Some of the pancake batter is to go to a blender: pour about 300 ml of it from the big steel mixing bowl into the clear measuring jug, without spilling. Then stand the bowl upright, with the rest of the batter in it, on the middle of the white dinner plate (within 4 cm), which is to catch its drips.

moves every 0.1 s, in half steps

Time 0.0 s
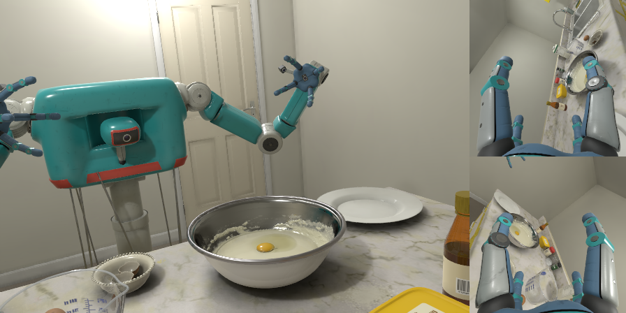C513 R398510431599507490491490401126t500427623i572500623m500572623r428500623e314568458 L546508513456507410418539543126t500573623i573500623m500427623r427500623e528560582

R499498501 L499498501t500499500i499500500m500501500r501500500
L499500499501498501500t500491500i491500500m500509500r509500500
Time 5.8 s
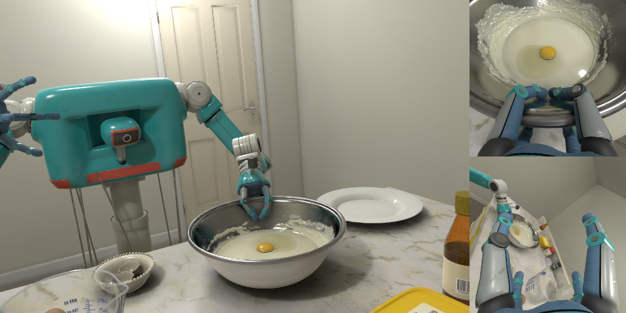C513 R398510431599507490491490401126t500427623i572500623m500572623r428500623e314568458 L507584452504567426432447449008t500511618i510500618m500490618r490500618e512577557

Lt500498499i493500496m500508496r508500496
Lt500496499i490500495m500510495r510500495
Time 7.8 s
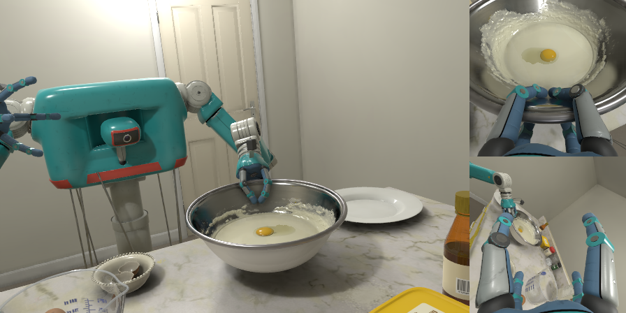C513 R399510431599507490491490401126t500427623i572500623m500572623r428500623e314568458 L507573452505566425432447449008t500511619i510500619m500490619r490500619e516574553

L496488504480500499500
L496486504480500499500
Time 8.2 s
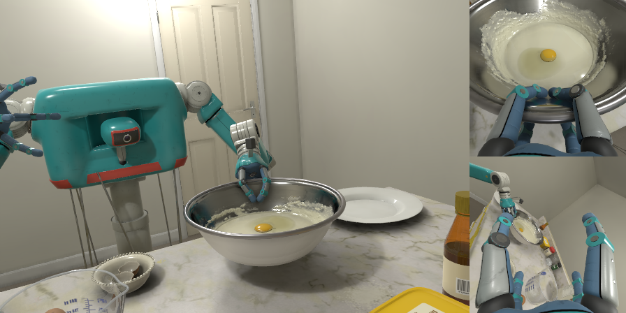C513 R399510431599507490491490401126t500427623i572500623m500572623r428500623e314568458 L506572452505562422432444452008t500511619i510500619m500490619r490500619e515575555

L484474501477500499500
L468458495483502500500
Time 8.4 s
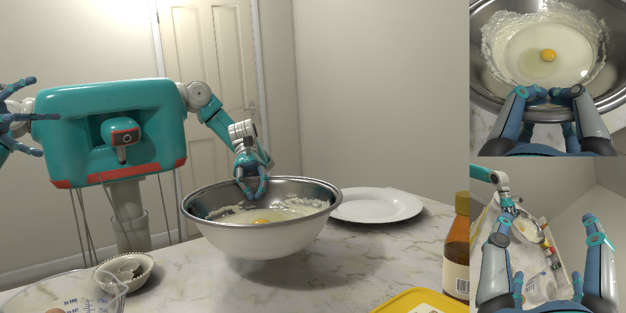C513 R399510431599507490491490401126t500427623i572500623m500572623r428500623e314568458 L505570452505559420432443454008t500511619i510500619m500490619r490500619e514576556

L449440487490504498500
L435428481494506500500
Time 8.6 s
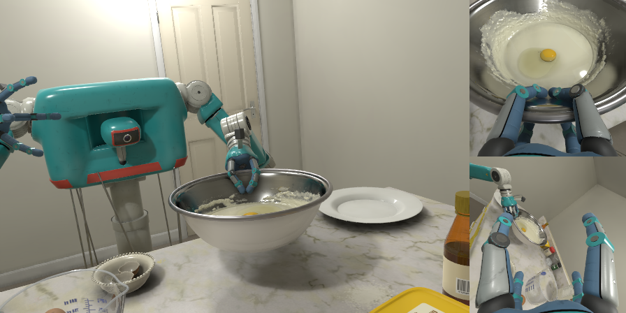C513 R399510431599507490491490401126t500427623i572500623m500572623r428500623e314568458 L499564450504561421431444454008t500511619i510500619m500490619r490500619e514575550

L431426480497506500500
L433426481500506500500
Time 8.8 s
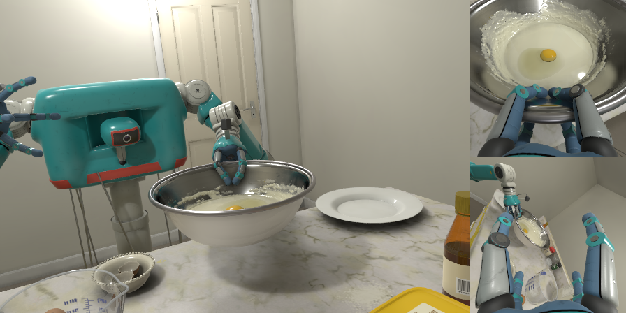C513 R399510431599507490491490401126t500427623i572500623m500572623r428500623e314568458 L492558448502564423431445453008t500511619i510500619m500490619r490500619e514572541

L434424480500506500500e505438407
L433428478501506499500e524414411
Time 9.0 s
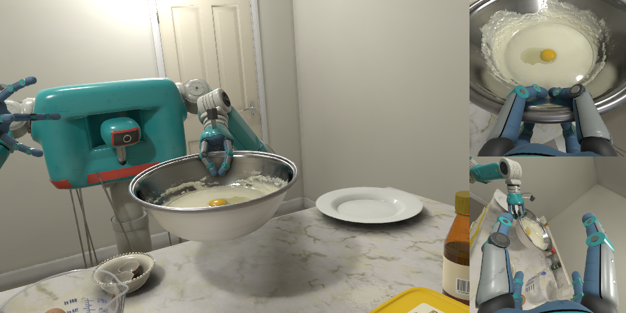C513 R399510431599507490491490401126t500427623i572500623m500572623r428500623e314568458 L485551445500568427430448452008t500511619i510500619m500490619r490500619e515566530

L433428478501506499500e523398417
L431432480503506500500e512392423
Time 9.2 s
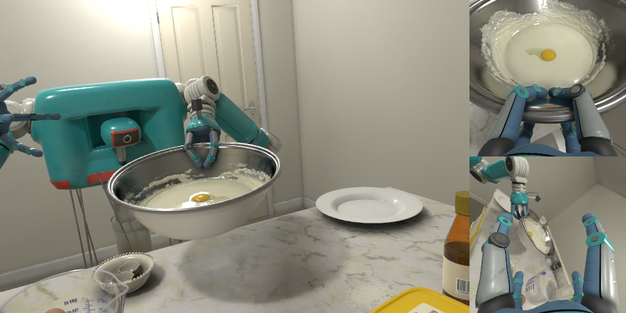C513 R399510431599507490491490401126t500427623i572500623m500572623r428500623e314568457 L477545442499572431428451450008t500511619i509500619m500490619r490500619e518555520

L430432478503506500500e503390428
L428436477503506500500e493388432
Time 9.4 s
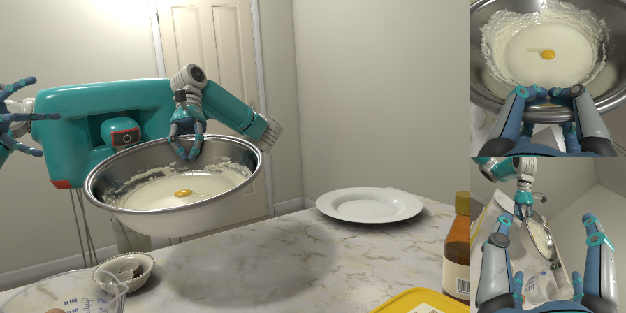C513 R399510431599507490491490401126t500427623i572500623m500572623r428500623e314568458 L470540440497577436427455449008t500511619i509500619m500490619r490500619e518543512

L427438475501506499500e480390436
L427444475501506499500e462416442
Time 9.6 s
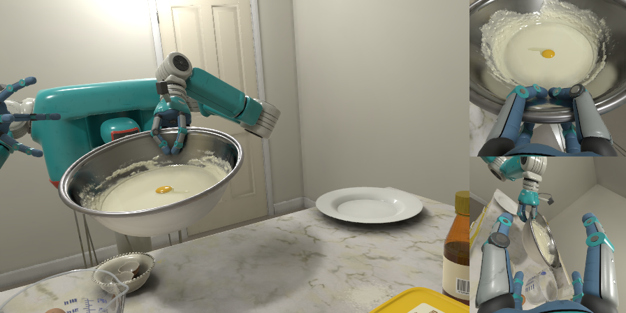C513 R399510431599507490491490401126t500427623i572500623m500572623r428500623e314568457 L462535437497580440426458448008t500511619i509500619m500490619r490500619e516531505

L430450476501506499500e449430446
L435458478499504499500e454440458
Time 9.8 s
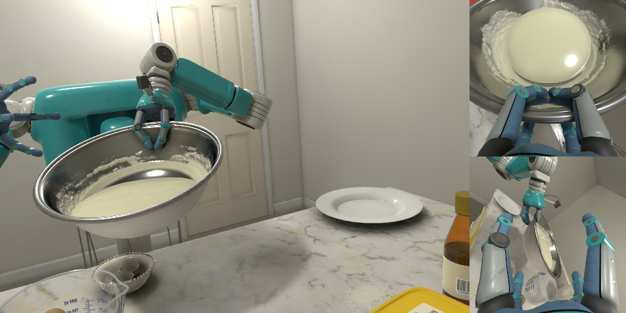C513 R398510431599507490491490401126t500427623i572500623m500572623r428500623e314568458 L454532434496583445424461447008t500511619i510500619m500490619r490500619e511523498

L447466482496504501500e458456468
L457472486493504501500e468472478
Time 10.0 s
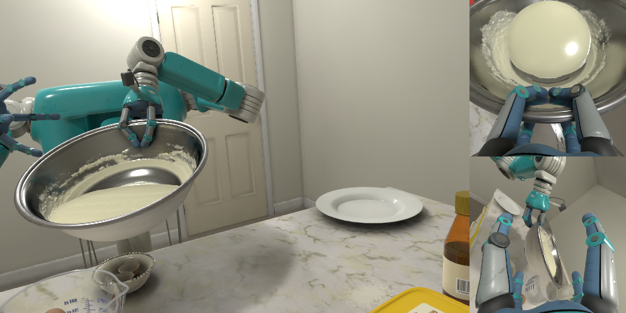C513 R398510431599507490491490401126t500427623i572500623m500572623r428500623e314568458 L449530431495585448424463447008t500511619i510500619m500490619r490500619e506518495

L465478492
L475484497489502500500
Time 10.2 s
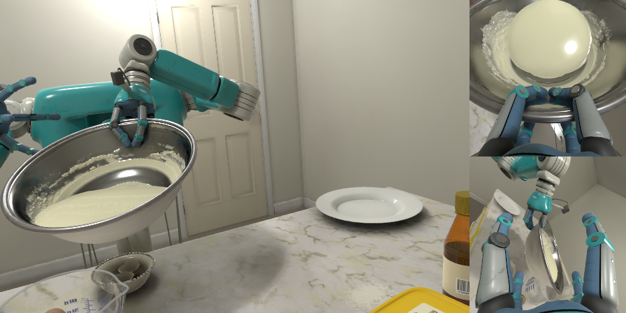C513 R398510431599507490491490401126t500427623i572500623m500572623r428500623e314568458 L445529430495586449423464447008t500511619i510500619m500490619r490500619e503516492

L483484497
hold
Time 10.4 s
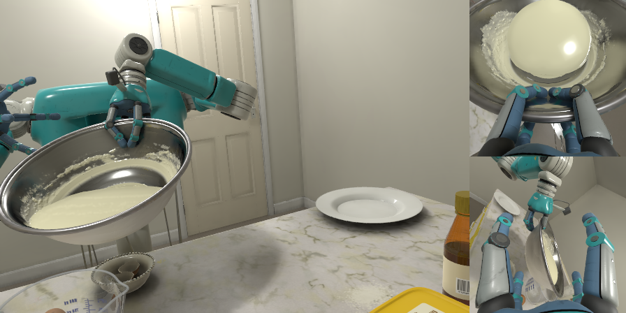C513 R398510431599507490491490401126t500427623i572500623m500572623r428500623e314568458 L444529430495586449423465447008t500511619i510500619m500490619r490500619e501515491

L497486503486500502500
hold
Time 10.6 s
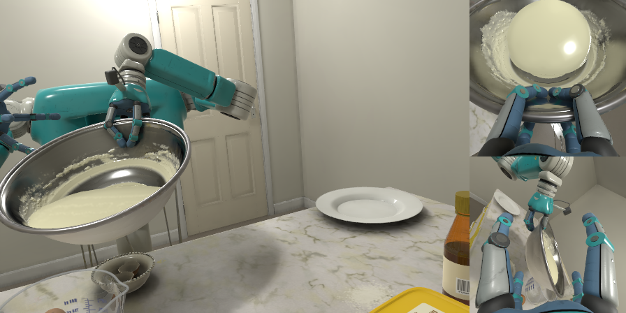C513 R398510431599507490491490401126t500427623i572500623m500572623r428500623e314568458 L444529429495586449423464447008t500511619i510500619m500490619r490500619e501515491

hold
L500490506486500502500
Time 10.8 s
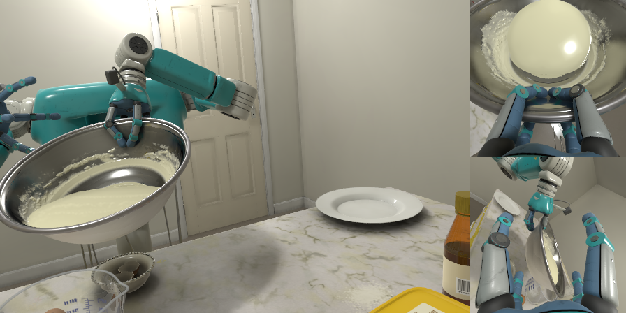C513 R398510431599507490491490401126t500427623i572500623m500572623r428500623e314568458 L444529429495586449423464448008t500511619i510500619m500490619r490500619e501515491

hold
L500488503
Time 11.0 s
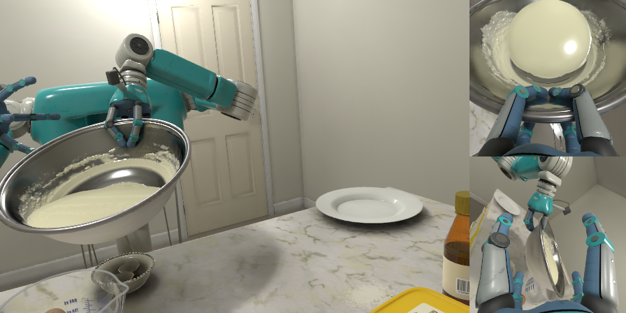C513 R398510431599507490491490401126t500427623i572500623m500572623r428500623e314568458 L444529429494586449423464448008t500511619i510500619m500490619r490500619e501516492

hold
L498488504
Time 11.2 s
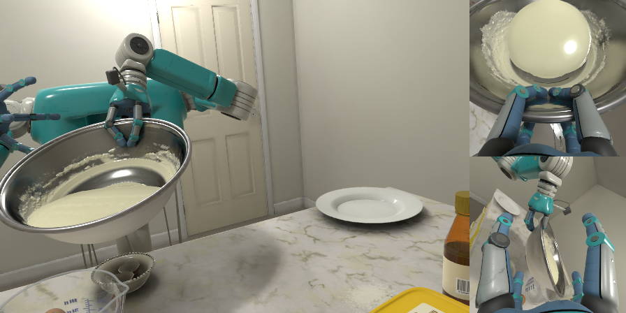C513 R398510431599507490491490401126t500427623i572500623m500572623r428500623e314568458 L444529429494586449423464448008t500511619i510500619m500490619r490500619e501515492

L498494507490498501500
L500496506496498501500
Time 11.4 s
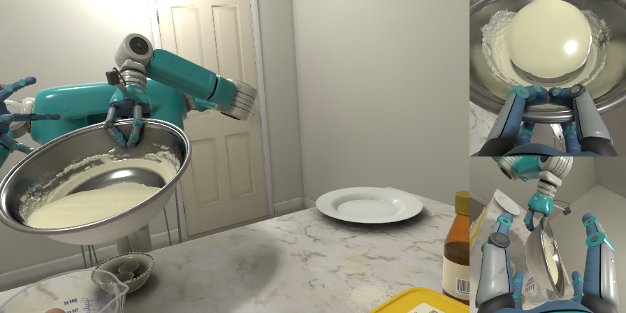C513 R398510431599507490491490401126t500427623i572500623m500572623r428500623e314568458 L444529430495587450423464447008t500511619i510500619m500490619r490500619e501515491

L499490501497500500500
L497478497497500500500e490474493
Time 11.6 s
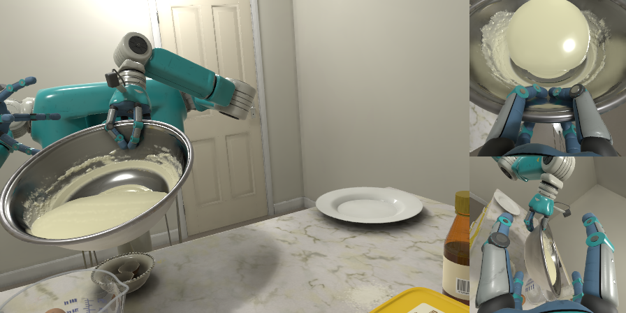C513 R399510431599507490491490401126t500427623i572500623m500572623r428500623e314568458 L444529429495589454423467445008t500511619i510500619m500490619r490500619e500515491

L496472498496500501500e494464494
L497472500496500501500e496466496
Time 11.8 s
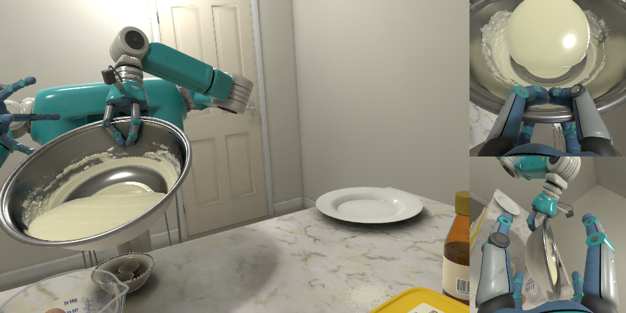C513 R398510431599507490491490401126t500427623i572500623m500572623r428500623e314568458 L444528429495590458423470444008t500511619i510500619m500490619r490500619e499511490

L500474497494500500500
L499474496494500500500
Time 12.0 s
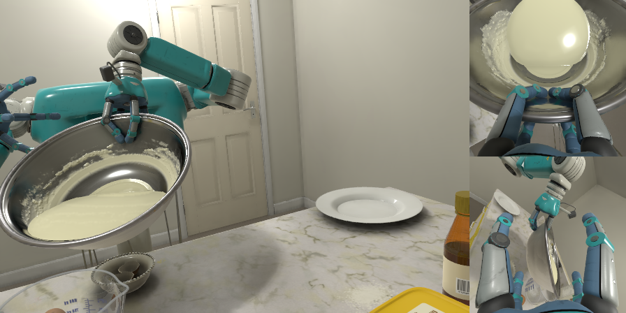C513 R398510431599507490491490401126t500427623i572500623m500572623r428500623e314568458 L444526428496592460423472443008t500511619i510500619m500490619r490500619e498508490

L497476497494500500500
Re500502500 L497476497494500500500e489474497
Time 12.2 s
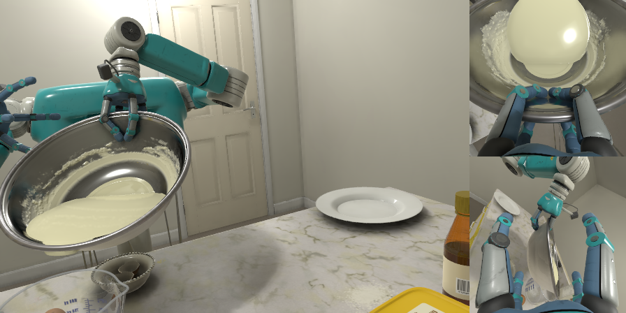C513 R398510431599507490491490401126t500427623i572500623m500572623r428500623e314568458 L444525427496593463423474442008t500511619i510500619m500490619r490500619e496506489

Re500502500 L499476496493500501500e492470500
Re500500500 L500478497493500501500e494472500
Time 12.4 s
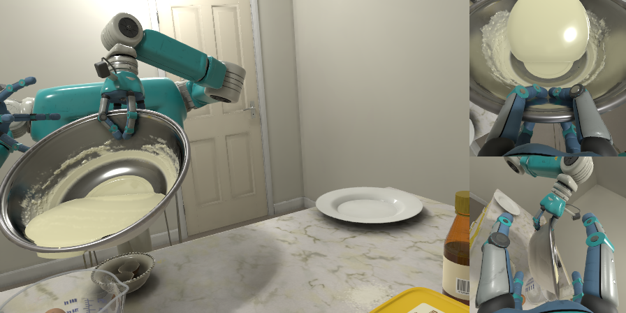C513 R398510431599507490491490401126t500427623i572500623m500572623r428500623e314568458 L444524426497594466423476441008t500511619i510500619m500490619r490500619e495503489

Re500498500 L500478497491500503500e492480500
L499480499490500501500e489480497
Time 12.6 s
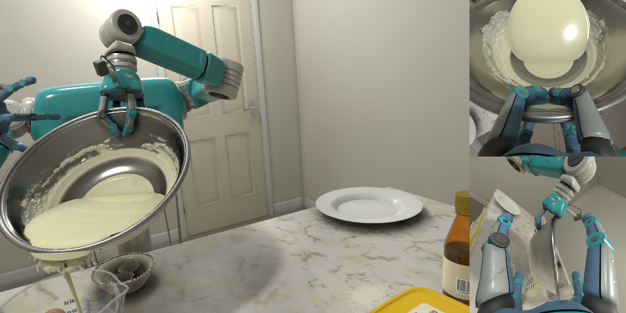C513 R398510431599507490491490401126t500427623i572500623m500572623r428500623e314568458 L444523425496595468423477441008t500511619i510500619m500490619r490500619e494501489

L499480499490500501500
L499480499490500501500
